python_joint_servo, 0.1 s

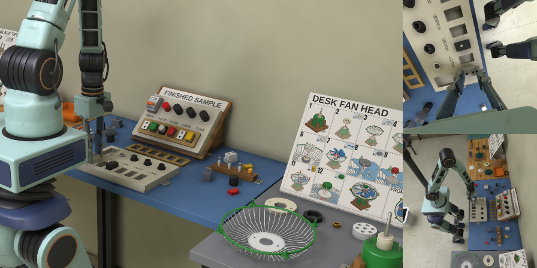R joints -9 31 9 138 -22 12 -51, 328 96 53, 0 0 -100, -100 0 0, 31. Torso joints 401. Base. Camera -805 -987 704, 79 50 -35, 54 -84 5
arm.servo_j([-0.165, 0.534, 0.158, 2.416, -0.381, 0.212, -0.899])
arm.gripper.move(0.031)
torso.move(0.401)
base.move(0.000, 0.000, 0.000)

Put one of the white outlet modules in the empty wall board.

arm.servo_j([-0.183, 0.553, 0.139, 2.415, -0.389, 0.192, -0.890])
arm.gripper.move(0.000)
